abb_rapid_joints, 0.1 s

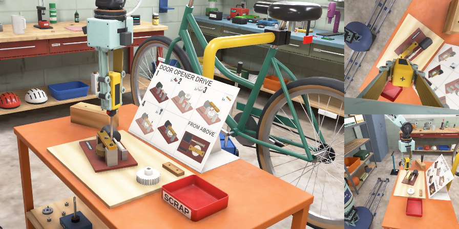R joints -18 31 102 0 47 83, 741 236 1093, 0 0 -100, 90 43 0, 41. Torso joints 159. Camera 167 -768 1474, 59 73 -35, 79 -62 4
MoveAbsJ [-18.4,31.2,101.9,-0.1,47.0,82.8], vmax, fine, tool0;
g_MoveTo 41.3;
Set_torso [158.7];

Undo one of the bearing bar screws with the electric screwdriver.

MoveAbsJ [-18.4,31.6,102.3,0.0,46.0,82.7], vmax, fine, tool0;
g_MoveTo 31.6;
